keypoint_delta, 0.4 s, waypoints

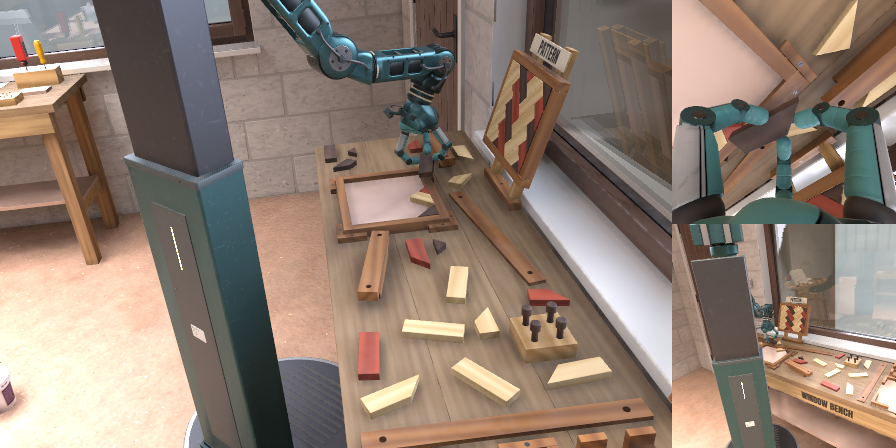R 168 613 1405, 17 98 7, 93 -18 31, 34, tips 0 -28 137, 19 11 135, -23 13 137. Base. Camera 1479, -5 48 88, 100 10 0

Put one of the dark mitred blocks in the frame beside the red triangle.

R506503482493498502471510468t500507496i500501500m504496497 B500500500
